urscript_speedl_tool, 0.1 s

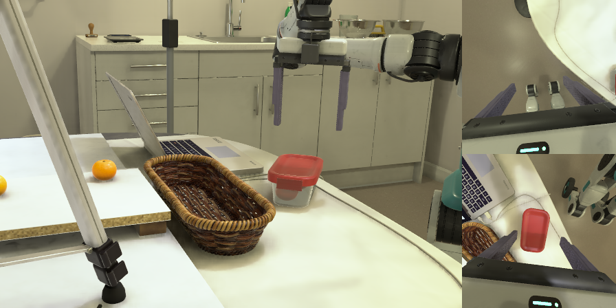R 164 237 1105, 0 100 -1, 96 0 -27, 115. L 503 137 793, 0 100 0, -92 0 39, 128. Camera 1135, 1 27 96, 100 -3 0

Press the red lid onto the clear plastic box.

halt
